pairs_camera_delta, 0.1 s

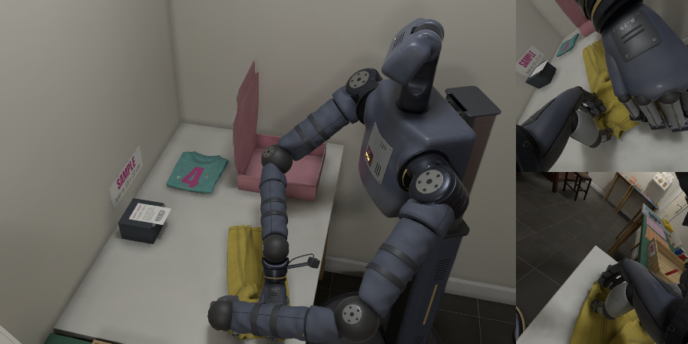R 62 418 1453, 9 78 62, -15 62 -77, 34, tips 15 22 124, 21 71 125, 4 71 125, -12 72 122, -28 73 109. L -61 414 1458, 8 77 64, 10 63 -77, 34, tips 15 -22 124, 21 -71 125, 4 -72 125, -13 -72 121, -28 -74 110. Base. Camera 1264, 0 -77 -63

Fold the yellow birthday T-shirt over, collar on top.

R: position x=+0 y=+2 z=+2 grip=-1 thumb thumb_x=+0 thumb_y=+0 thumb_z=+0 index index_x=+0 index_y=+0 index_z=-1 middle middle_x=+0 middle_y=+0 middle_z=+0 little little_x=+0 little_y=+0 little_z=+0 | L: position x=+1 y=+2 z=+2 grip=-1 thumb thumb_x=+0 thumb_y=+0 thumb_z=+0 index index_x=+0 index_y=+0 index_z=+0 middle middle_x=-1 middle_y=+0 middle_z=+0 ring ring_x=+0 ring_y=+0 ring_z=+0 little little_x=+0 little_y=+0 little_z=+0 | base forward=+0 left=+0 turn_left=+0.0
